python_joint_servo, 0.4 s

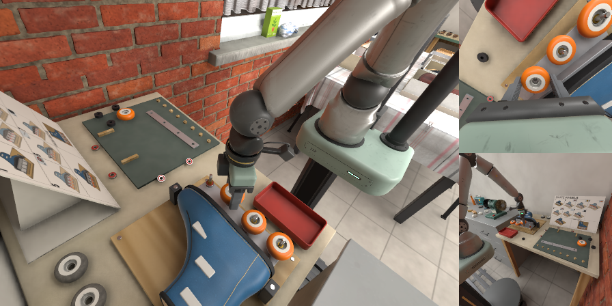R joints -15 31 -29 117 25 38 11, 485 -69 96, 0 0 -100, 65 76 0, 59. Torso joints 525. Base. Camera 761 102 526, -59 -43 -69, -69 71 14
arm.servo_j([-0.263, 0.548, -0.508, 2.036, 0.429, 0.662, 0.184])
arm.gripper.move(0.059)
torso.move(0.525)
base.move(0.000, 0.000, 0.000)

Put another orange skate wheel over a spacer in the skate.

arm.servo_j([-0.248, 0.568, -0.493, 2.039, 0.444, 0.640, 0.170])
arm.gripper.move(0.049)
